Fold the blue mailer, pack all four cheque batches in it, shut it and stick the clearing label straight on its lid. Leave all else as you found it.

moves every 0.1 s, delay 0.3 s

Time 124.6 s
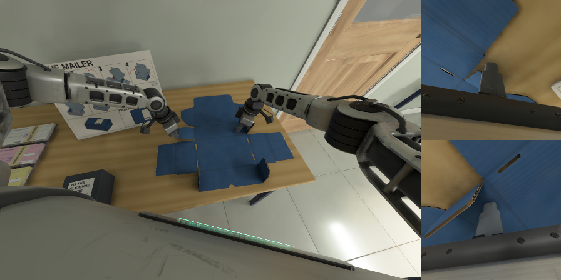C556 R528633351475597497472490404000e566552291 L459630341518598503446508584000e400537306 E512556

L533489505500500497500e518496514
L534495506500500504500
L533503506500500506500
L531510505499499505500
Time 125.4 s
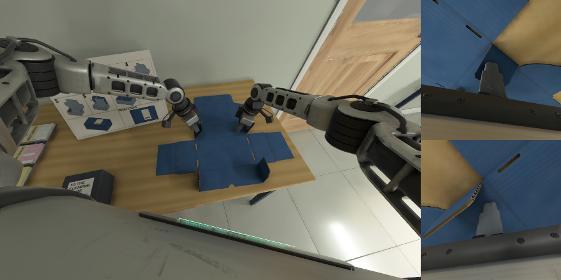C556 R528633351475597497472490404000e566552291 L483624345526596504447511584000e411536313 E512556

L505510501
L500501500
L490486499499500502500e493488500
R500503497 L479474497499500505500e484476498
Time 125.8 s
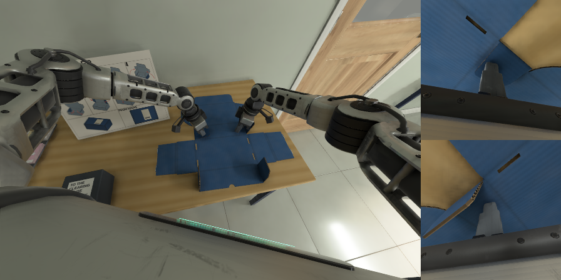C556 R528633351475597497472490404000e566552291 L488632345526597504447511584000e419541315 E512556

R502494488e521490498 L472472494499500507500
R506485477500500499500 L468476488499500508500
R514482467500500497500 L467483475499500508500
R523484461500500495500 L466491462498500508500
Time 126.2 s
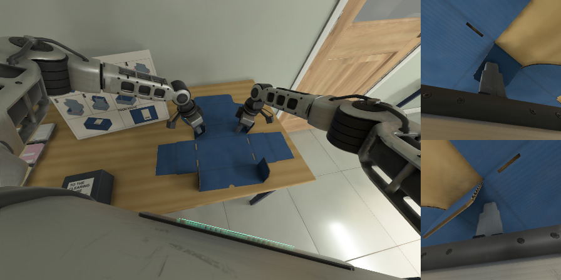C556 R528633350474597497472490404000e567552291 L483624344521598503446509584000e416536315 E512556

R537488468500500493500e540476485 L464499458498500507500
R551491479501500490500 L460505461499500507500
R559495490501500489500 L454510467499500507500
R562498496501500490500 L451513473498500507500e468507472
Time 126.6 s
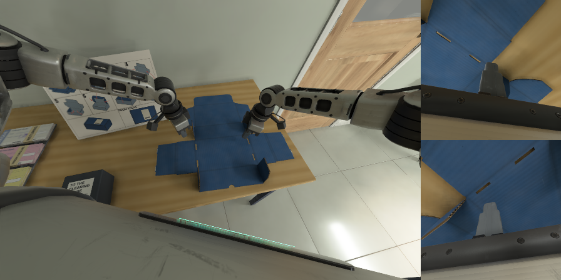C556 R536626336480598498472492404000e585543287 L468618332510600502446504584000e404529310 E512556

R564501501501500491500 L453517477498500507500
R562503504500500492500 L458519481499500507500e480511477
R556507505500500492500e509499492 L470522487499500507500e491512488
R547510505501500493500e505501495 L482523493499500506500
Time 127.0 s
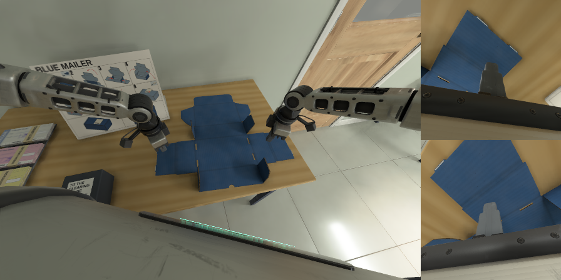C556 R561624332495600500471499404000e598536280 L448623318499600500445500584000e391530299 E512556

R533516505501500493500 L492515498499500504500
R520521502501500494500
R508514501 L499501500
hold
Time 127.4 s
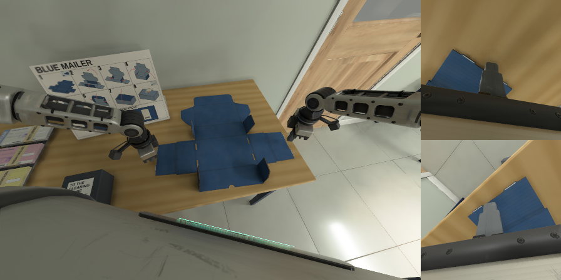C556 R584627334506600501471503404000e603535275 L436632313490600499446496584000e386535293 E512556

R500500500500500499500 L500500500
hold
L501501500
R499504499 L501504500
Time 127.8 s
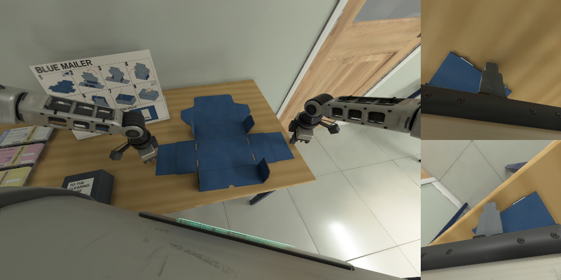C556 R588632334510599502471504404000e602538276 L436632313490599498446496584000e386535294 E512556

R498508498500501500500 L503507500500501500500
R492506497 L509505501
R487501498 L514502502
R489499499500500501500 L511500502500500499500
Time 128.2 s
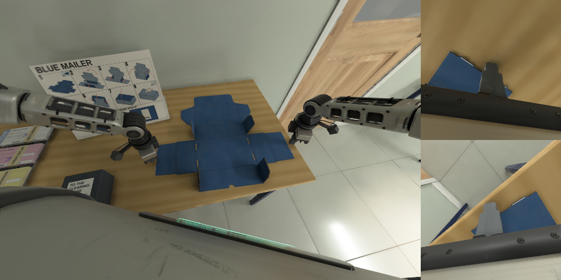C556 R588633334511599501471504404000e601539276 L436633313490599498446496584000e387536294 E512556

R492498499500499504500 L508497502501500496500
R492496499499499509500 L507495502502500490500
R491494500498500514500 L507493502503500486500
R490493500498500517500 L508491501503500483500
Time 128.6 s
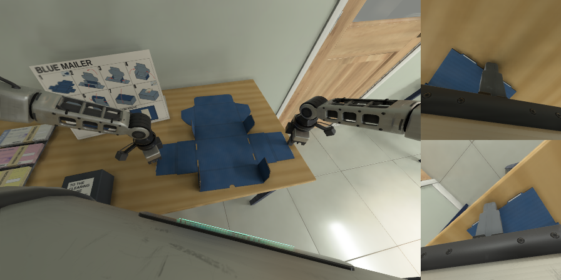C556 R586634333511599502470505405000e601539277 L438634313488599498446495584000e389537297 E512556

R490492499498499518500 L509490502503501482500
R489491499497499519500 L510489502503501481500
R488492498497500520500 L511489502503500479500
R486494498497500521500e500509496 L513492502503500479500
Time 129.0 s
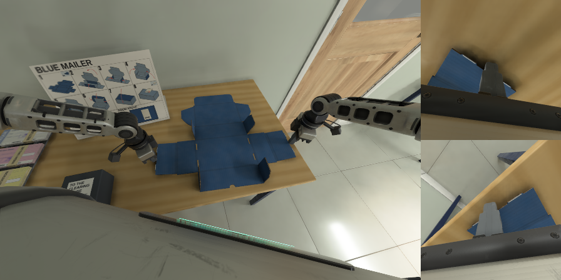C556 R585631333494600499470498405000e604540273 L439631313506600501446503584000e383535290 E512556

R484497498497499520500 L515494503503501480500
R480499498497499518500 L518495503503501482500
R477500497498499515500 L521495504503500486500
R474495497499498508500 L524489504
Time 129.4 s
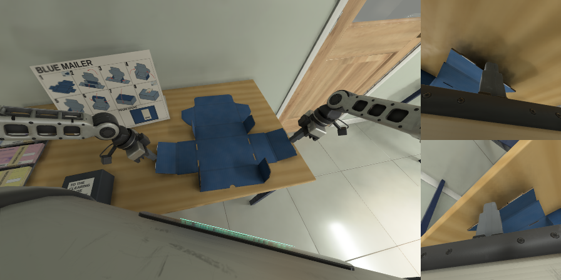C556 R584627333467594496472486405000e606543271 L440628314533594504448515584000e376533279 E512556

R473489497499498501500 L526483504501501498500
R484477498501500496500 L519477503500500504500
R482473496501500495500 L519473503500500506500
R478473497500500495500e505477499 L523473504499500505500
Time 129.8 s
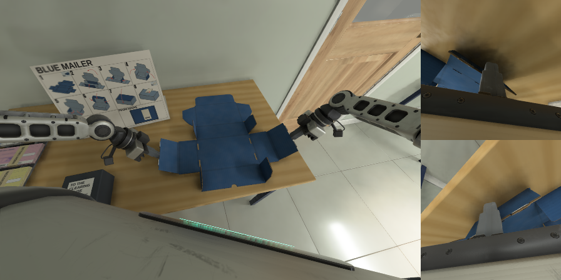C556 R577624332454589494475480405000e605546270 L446624314546589506451520585000e374533275 E512556

R473473497500500496500 L528473504499500504500
R468475496500500497500 L532475505500500503500e516493528
R465479495500500498500 L536478505500500502500
R462485495500500498500 L538483505500500502500
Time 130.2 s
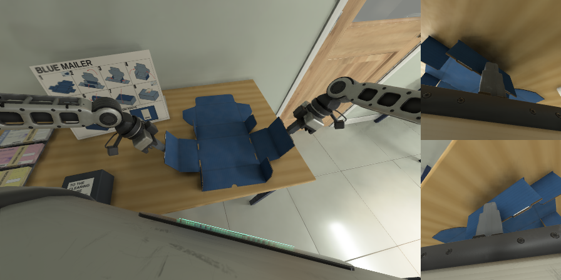C556 R568613331461592495474484405000e608538269 L455613316539592505449517584000e376532280 E512556

R460489495500500498500 L540489505500500502500
R460495494e489493512 L541495506
R460501494e487495513 L540501506
R464506495500500500500 L536506505499500500500
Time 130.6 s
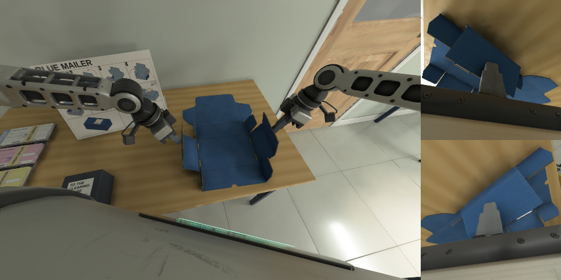C556 R553604329465594495473485405000e607532272 L471604318535594505449515585000e385529293 E512556

R471505496 L529505504
R494494499500500499500 L506494501500500501500
R517481503 L482482498
R528475504501500498500 L471476496500500502500
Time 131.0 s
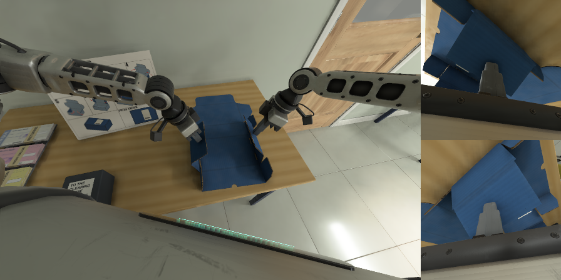C556 R536605327466594495473485405000e601530278 L488605320534594504449515584000e400530307 E512556

R531476504501500497500 L470476496500500503500
R532478505500500495500 L469478496500500505500
R531480505500500494500e507484491 L470481495499500506500
R519488503 L481488497e491493489
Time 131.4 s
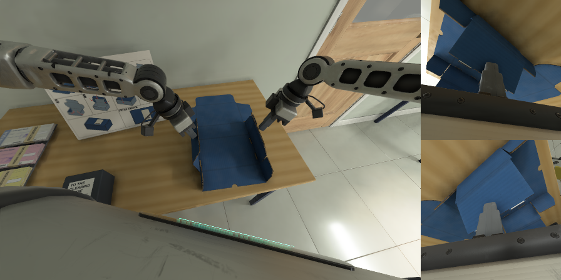C556 R543597328469595496472487405000e603528276 L481597319532595504448513584000e396527304 E512556

Le496494496
L499500500
hold
hold
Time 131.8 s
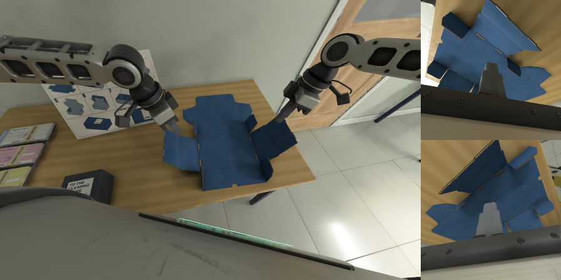C556 R554590329474597496471489405000e606521272 L471590318526596504447511584000e388523297 E512556

hold
R500505488501512499540 L503505516496488504540
R499509475502525498540 L507509532492476507540
R500510471503530498540 L509510537491471507540
R499510471502530498511 L508510536492471507514
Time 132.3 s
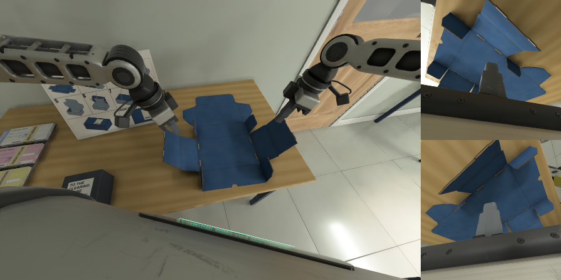C556 R553590329474597496472489405000e606522272 L470590318526596504447511584000e388523296 E512556

R498510472502529498500 L507510535491472507500
R499512473503529499500e510499484 L508511534491472507500e535501521
R500516476507528501500 L508514530490474507500
R499519479511525502500 L506518525488477507500
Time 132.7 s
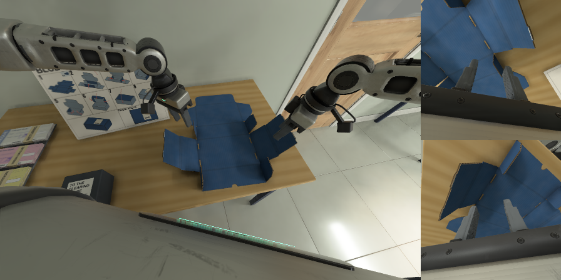C556 R553594318479597510436494424045e613521263 L473594332515599499418513555045e400523307 E512556

R498522484515521504500 L504521519486481506500
R497523489518518506500 L503523515486483505500
R497524491519516506500e508545476 L503523512487485504500
R498523492520515505500e503551475 L503523511487486504500
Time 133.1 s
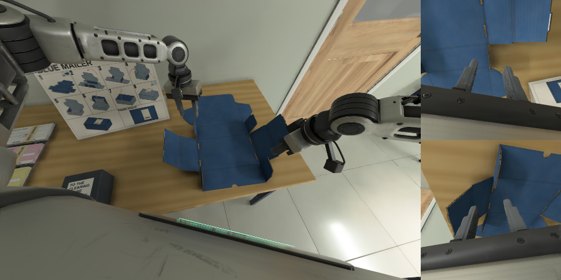C556 R553601307486595527410500456045e618523256 L477601345506599486402509517045e415526315 E512556

R500518493518513504500 L503520509488488504500
R500509497511508503500 L502511504
L500503502499498500500
hold
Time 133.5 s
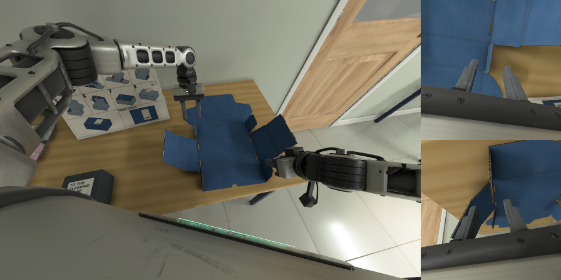C556 R551612302489582556402501480045e620541247 L478611351505594466400503492045e430535319 E512556

hold
R500508499 L500512499
R499516497 L499524497
R499520498 L499530497
